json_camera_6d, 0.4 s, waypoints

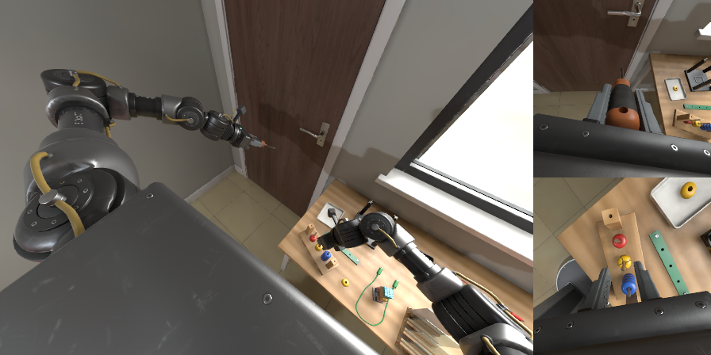R 238 257 731, -10 42 90, 91 -33 26, 35. L -41 -150 738, 61 8 79, 56 65 -51, 32. Base. Camera 869, 0 -62 -79
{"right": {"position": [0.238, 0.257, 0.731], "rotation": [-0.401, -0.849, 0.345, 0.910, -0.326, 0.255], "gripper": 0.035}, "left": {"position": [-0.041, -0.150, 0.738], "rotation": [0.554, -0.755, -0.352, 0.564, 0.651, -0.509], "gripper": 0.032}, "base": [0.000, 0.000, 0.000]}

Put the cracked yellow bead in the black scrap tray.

{"right": {"position": [0.238, 0.311, 0.797], "rotation": [-0.408, -0.849, 0.335, 0.907, -0.334, 0.257], "gripper": 0.035}, "left": {"position": [-0.041, -0.150, 0.738], "rotation": [0.553, -0.754, -0.353, 0.563, 0.651, -0.508], "gripper": 0.000}, "base": [0.000, 0.000, 0.000]}
